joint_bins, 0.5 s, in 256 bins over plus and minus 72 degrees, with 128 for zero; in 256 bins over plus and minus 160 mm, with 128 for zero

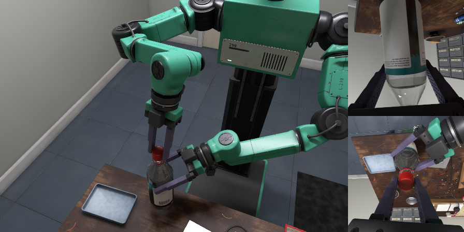R joints 73 50 -68 117 69 -98 71, 503 -169 1004, 26 -4 -97, 16 99 0, 33. L joints 45 16 -88 77 -34 -15 88, 513 -181 889, 58 -74 -34, 79 61 0, 71. Torso joints 775. Camera 878 26 1540, -67 -27 -70, -37 93 0

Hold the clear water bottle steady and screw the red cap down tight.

126 128 127 128 126 130 128 75 128 128 128 128 128 128 128 196 128
